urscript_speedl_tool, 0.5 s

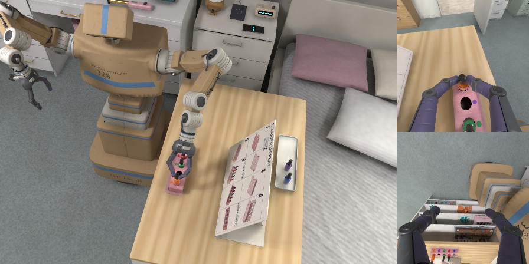R -596 1243 1017, 26 97 -3, 18 -2 98, 89, tips 0 -53 146, 0 52 147. L -15 1304 691, -22 71 -67, -95 0 31, 10, tips 0 13 145, 0 -13 146. Base. Camera 1404, 4 82 57, 100 -5 0

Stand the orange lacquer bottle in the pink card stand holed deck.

speedl(in_tool([0.000, 0.000, 0.000, 0.00, 0.00, 0.00]), a=5) # right
rq_move(76) # right
set_thumb([0.000, 0.000, 0.000]) # right
set_index([0.000, 0.000, 0.000]) # right
speedl(in_tool([-0.036, 0.001, 0.036, 0.00, 0.00, 0.00]), a=5) # left
rq_move(255) # left
set_thumb([0.000, 0.000, 0.000]) # left
set_index([0.000, 0.000, 0.000]) # left
set_base([0.000, 0.000, 0.000])
